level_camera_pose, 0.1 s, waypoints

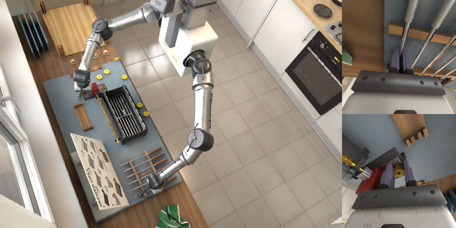R -299 1515 922, 0 100 1, -99 0 -12, 25. L 151 1598 371, 0 100 0, -46 0 89, 5. Base. Camera 2454, 14 87 47, 99 -16 0
R425879481500600501401500488025 L538900343500600500454500589005 B500500500

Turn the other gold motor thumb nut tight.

R425878480500600500400500495031 L538900343500600500453500589000 B500500501
